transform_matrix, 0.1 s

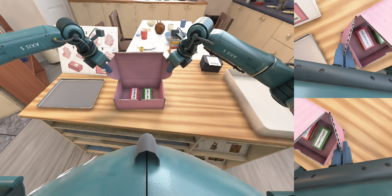R 562 -112 972, 36 25 -90, 67 -74 5, 2. L 560 183 971, 36 -24 -90, -65 -76 -6, 2. Base. Head 0 48. Camera 107 0 1273, 67 0 -74, 0 -100 0
right matrix: 0.655 0.666 0.358 0.562 0.618 -0.744 0.254 -0.112 0.435 0.055 -0.899 0.972; gripper: 0.002
left matrix: 0.668 -0.651 0.361 0.560 -0.606 -0.757 -0.243 0.183 0.431 -0.056 -0.900 0.971; gripper: 0.002
base: 0.000 0.000 0.000
head: -0.001 0.839

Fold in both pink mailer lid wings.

right matrix: 0.824 0.362 0.436 0.550 0.339 -0.931 0.134 -0.095 0.455 0.037 -0.890 0.967; gripper: 0.000
left matrix: 0.832 -0.344 0.435 0.549 -0.324 -0.938 -0.123 0.167 0.450 -0.038 -0.892 0.966; gripper: 0.000
